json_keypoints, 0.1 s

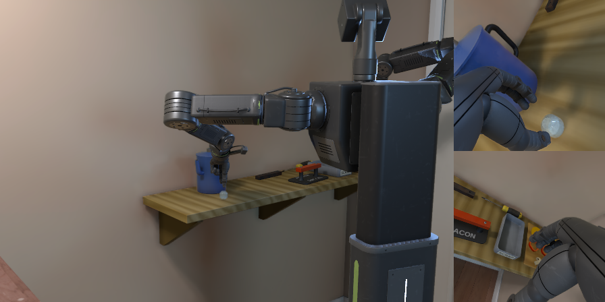R 482 -299 292, 0 0 -100, 100 0 0, 81, tips 13 -10 103, 18 89 104, 3 90 105, -11 90 102, -24 88 86. L 495 262 63, 0 0 -100, -96 27 0, 38, tips 13 -14 105, 20 -64 105, 5 -64 105, -8 -34 55, -18 -33 50. Base. Camera -1156 837 490, 93 -33 -18, -34 -94 0
{"right": {"points": [482.7, -298.9, 412.3, 432.1, -298.9, 292.4, 532.7, -298.8, 292.2], "thumb": [12.5, -10.4, 103.3], "index": [17.7, 89.0, 104.3], "middle": [3.3, 89.6, 105.3], "ring": [-10.5, 89.9, 102.2], "little": [-23.7, 87.8, 85.8]}, "left": {"points": [494.9, 262.8, 182.7, 467.2, 270.2, 62.6, 522.9, 254.3, 62.7], "thumb": [12.9, -13.8, 104.8], "index": [20.0, -64.5, 105.4], "middle": [5.2, -64.2, 105.1], "ring": [-8.2, -33.6, 55.5], "little": [-18.0, -33.2, 50.0]}, "base": [0.0, 0.0, 0.000]}

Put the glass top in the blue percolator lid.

{"right": {"points": [482.5, -298.9, 412.3, 432.0, -298.8, 292.4, 532.6, -298.8, 292.3]}, "left": {"points": [494.4, 262.5, 177.5, 466.8, 269.9, 57.4, 522.7, 253.9, 57.7], "thumb": [13.0, -13.7, 104.8], "middle": [5.2, -64.4, 105.1], "ring": [-8.3, -33.6, 55.4], "little": [-17.8, -33.2, 50.1]}, "base": [0.0, -0.1, 0.000]}
